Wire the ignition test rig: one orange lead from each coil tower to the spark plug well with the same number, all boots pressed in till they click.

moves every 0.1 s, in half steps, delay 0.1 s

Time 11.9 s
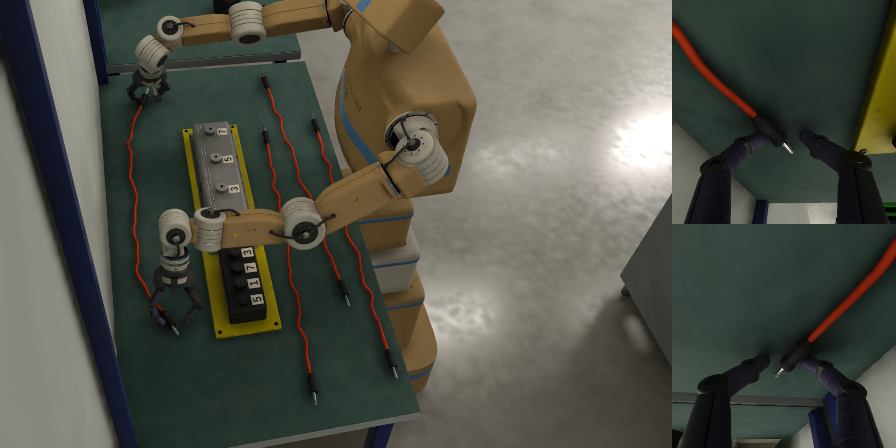C550 R406873676485594531405494470034t500476646i500527647e476804676 L447873490500595467599505514038t500525646i500471647e514820521

R531498496477540498500t500499500e501506515 L524498517519462507500t500495498i500510497
R529498495479542501500i500498500 L523498516517460507500t500490497i500519495
R526496494481542502500 L519496515515460508500t500486495i500524492
R525496492484542503500 L517496516512458507500t500504501i500498501
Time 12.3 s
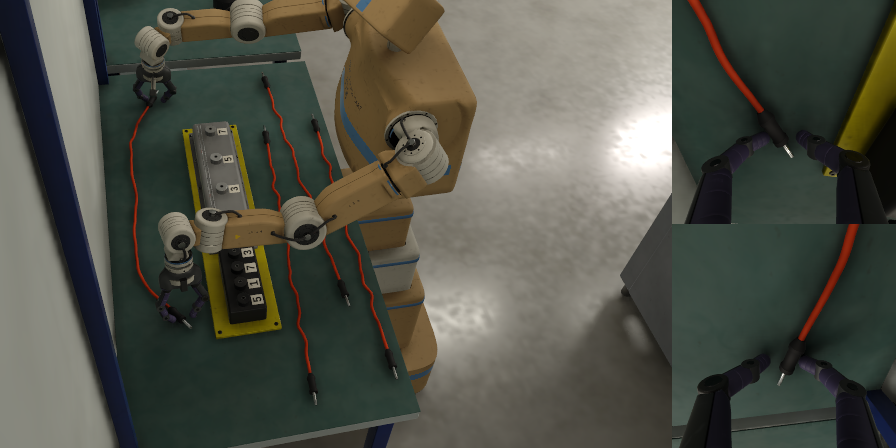C550 R411873674493598518400492501032t500476646i500525647e476806680 L451873494502598482590506543019t500518644i500483644e516822522

R522498491489542501500i500498500 L514496515509460505500t500509503i500490503
R519500493493540499500t500501500 L511496514506462504500t500509503i500488504
R515500495496532500500 L507498510504470503500t500503501i500492502
R512500497498520501500i500493499 L504496505500480500500
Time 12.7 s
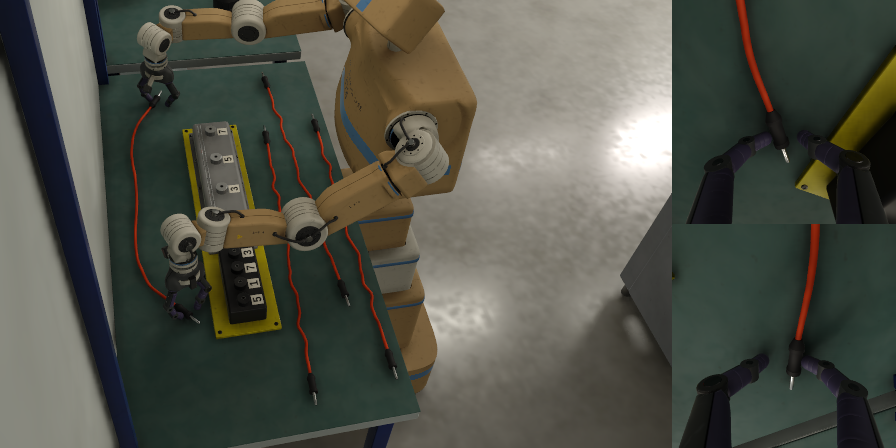C550 R413873672496599513406492533037t500475646i500529647e477808680 L452874497503599489572506569034t500525646i500474647e516823523

R505496502500510500500 L502492499t500499500
R503492505i500490499 L497488495i500502500
R503492505i500491499 L500490496i500503499
Ri500497500 Li500503499
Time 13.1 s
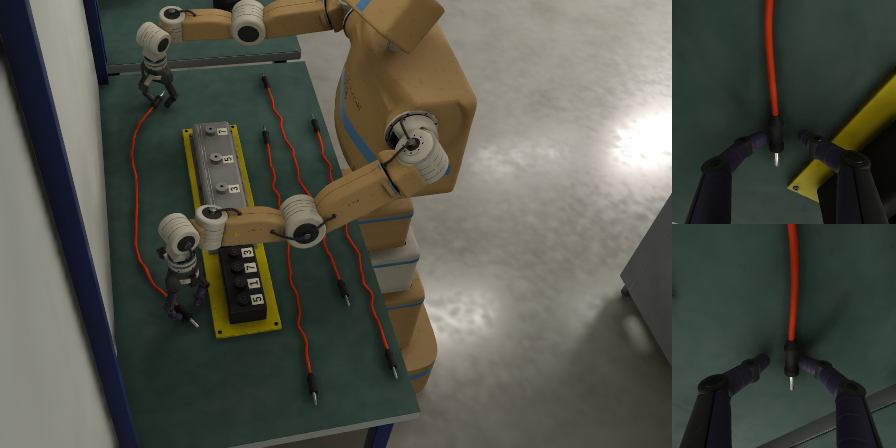C550 R413872672497599513407492537029t500476646i500522646e477807680 L452872497504599489570505572034t500524646i500474647e514820523

Ri500502500 L504494500
Ri500503500
Ri500503500 L504496500i500501500
hold
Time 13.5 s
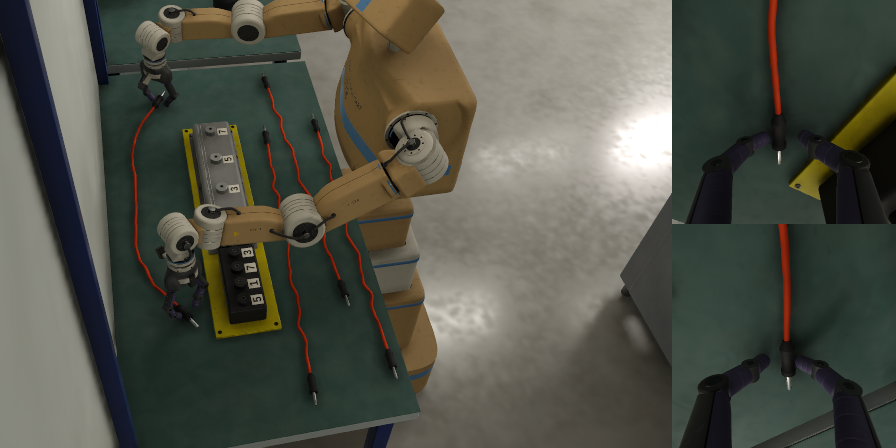C550 R413872672497599513407492537030t500476646i500522646e477807680 L452872497504599489570506572032t500524646i500476646e514820522

hold
R508496498
hold
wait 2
R505498502500494500500 L502498499
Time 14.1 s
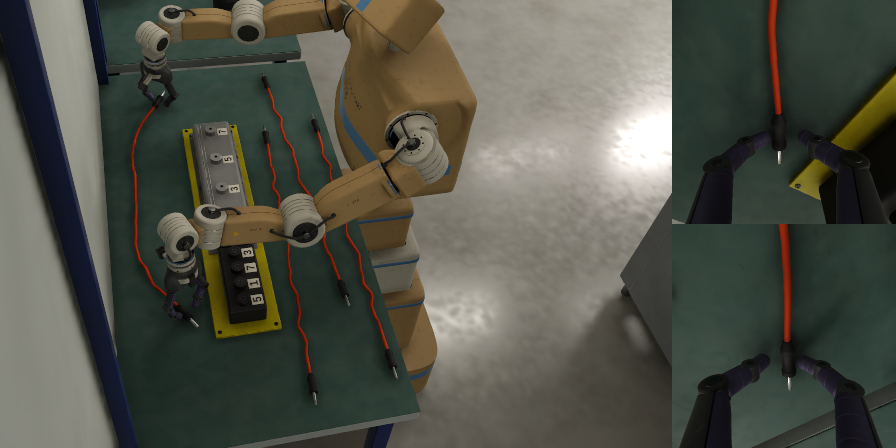C550 R413872672497599513407492537031t500476646i500523646e477807680 L452872497504599489570506572031t500524646i500476646e514820522

R503500505500490500500t500505500i500495500 L499502498499502503500t500494500i500505500
R503502505500488500500 L499504498499506503500
R503504505500486500500t500505500 L502506499498506501500t500494500i500505500
R504504505t500505500i500495500 L502504499t500494500i500505500
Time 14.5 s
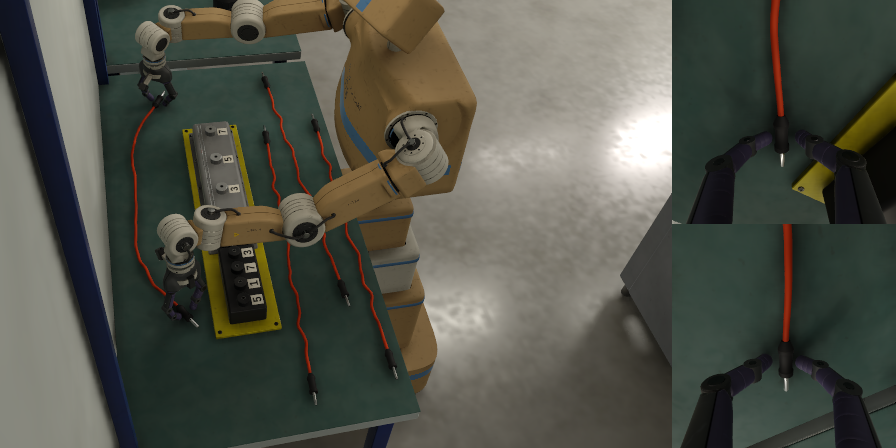C550 R412873673496599513405492530023t500480646i500519646e477807680 L451873496503599488571506570022t500519646i500480646e514820523

R505502502t500505500i500495500 L503502501t500495500i500505500
R505504502t500505500i500495500 Lt500494499i500505500
Rt500506500i500495500 Lt500493499i500502500
Ri500501500 Lt500493497i500509497
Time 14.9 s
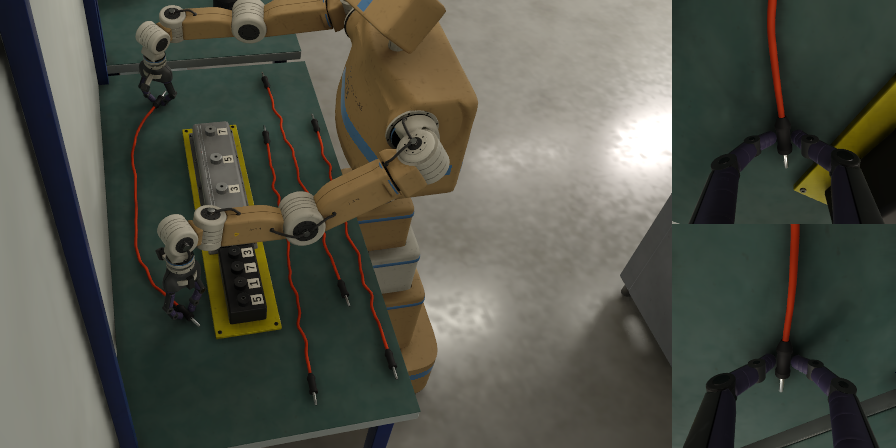C550 R412873673496599512404493527016t500483647i500515647e476806680 L451874496503599488572507569015t500515647i500484647e514819523

Rt500508497i500491497 Lt500481491i500528486
Rt500520490i500472486 L502502499t500470482i500542472
R504504503t500531482i500458472 Lt500467480i500545467
Rt500533480i500455467
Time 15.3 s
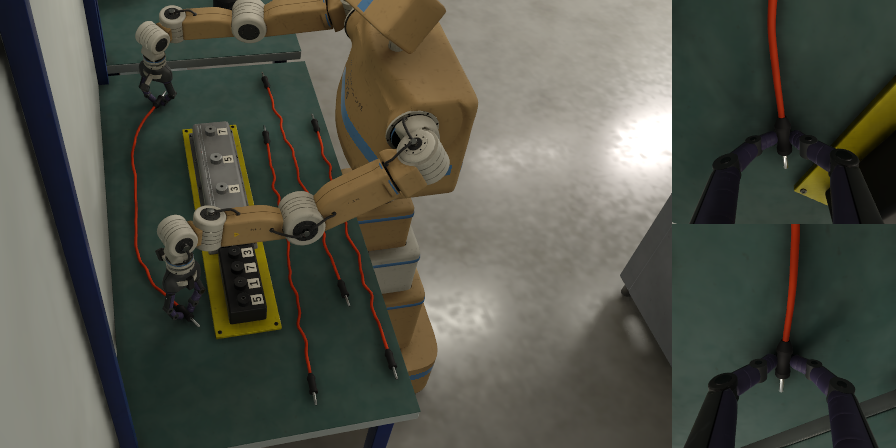C550 R412874673496599512404493527011t500485646i500513646e477806680 L450874496503599488572506569011t500513645i500486646e513819523

R504500500i500455467
hold
L504498500
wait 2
R507498501
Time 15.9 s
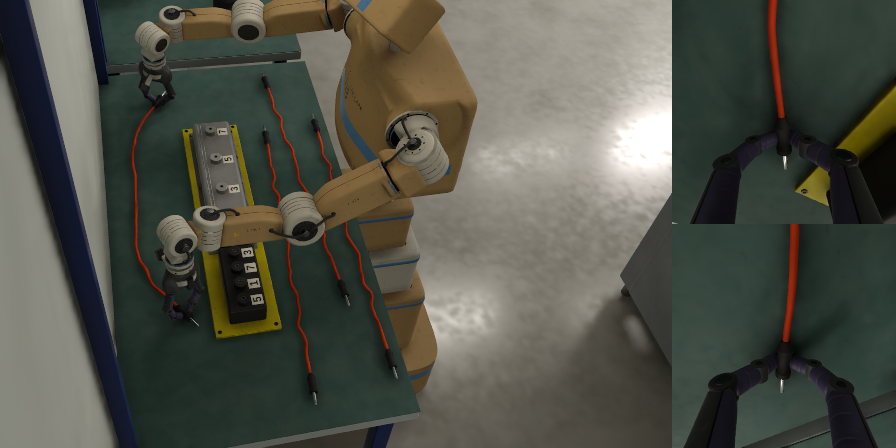C550 R412874673496599512404493527010t500486645i500513646e477806680 L450874496503599488572507569011t500513645i500486646e514819523

R507492501 L505490502
R505482502 L503480501499500503500
R501460502503506505500 L500466500494494510500
R496444502503512512500 L497454499487488519500
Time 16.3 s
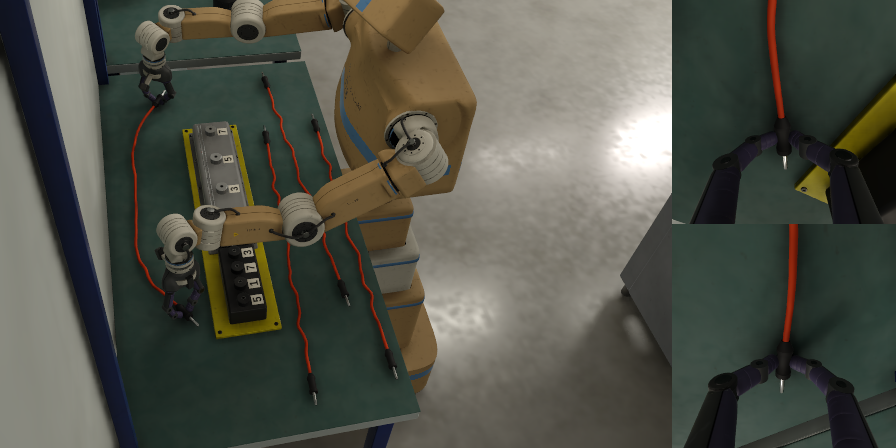C550 R411872673496599513404492528010t500486645i500513646e476806681 L450872496501599487571508570011t500513645i500486646e515821522

R492440502502516519500 L495450498481482529500
R487444500501520526500 L491450500477480535500
R484450499499522529500 L492450502477482540500
R483456497495522531500 L494454505480484541500
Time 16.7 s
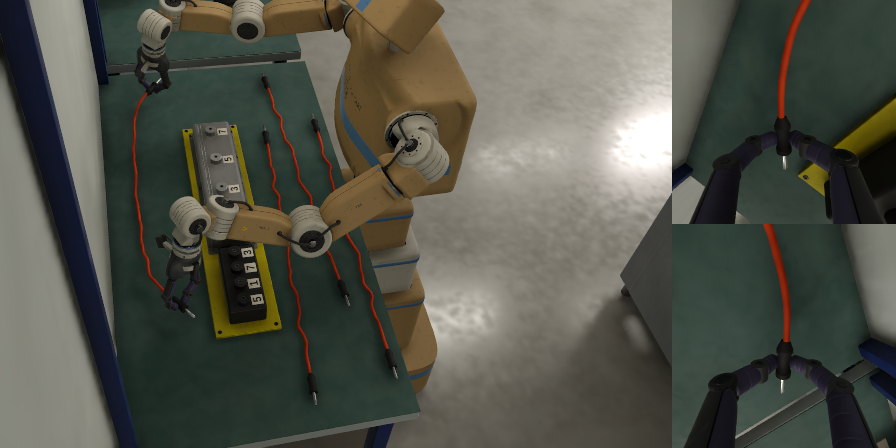C550 R407859674479597516413474541010t500486645i500513646e477809681 L447860495479593470555537575011t500513645i500486646e521829518

R486460494491522533500 L497458508481486543500
R490464489488522535500 L500464509483486544500
R497470484486522536500 L503472507489486545500
R507474479483522535500 L506478504495486545500
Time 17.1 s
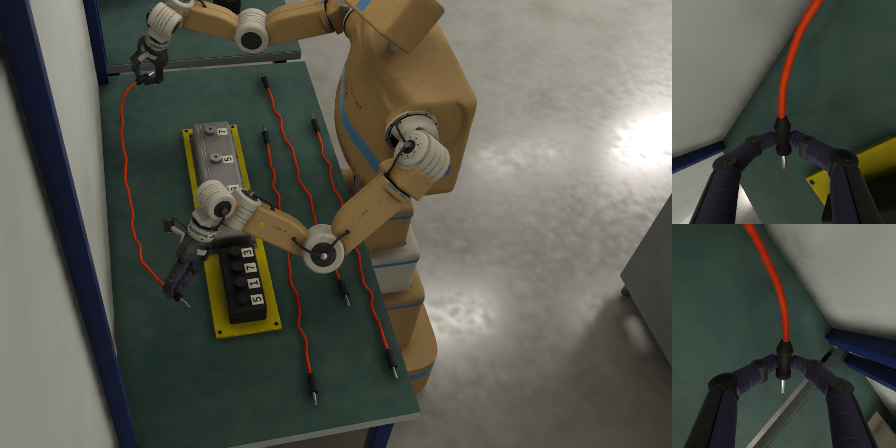C550 R403852671458590513429458557010t500486645i500513646e481819680 L446853497455578456532560574011t500513645i500486646e530834510

R517478470481522534500 L510484497499484545500
R525484459478520533500 L511488490504482545500
R532492447473516531500 L509492482508480545500
R539498437469514528500 L509498478511480541500
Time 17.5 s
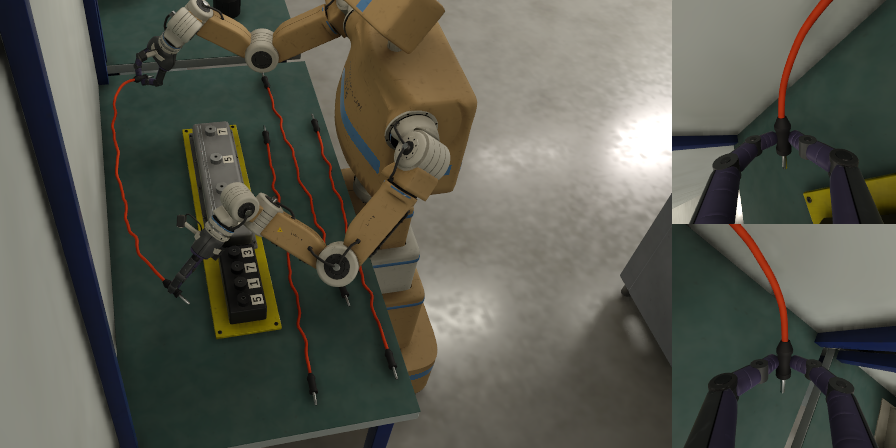C550 R406849664441580508447454572010t500486645i500513646e490833676 L447850495440563451505564577011t500513645i500486646e538837504

R542504431463512524500 L510508484516480537500
R544508430459510522500 L512516492519484531500
R538508442456508519500 L512518507518492524500
R535506452453504518500 L517520521516500523500
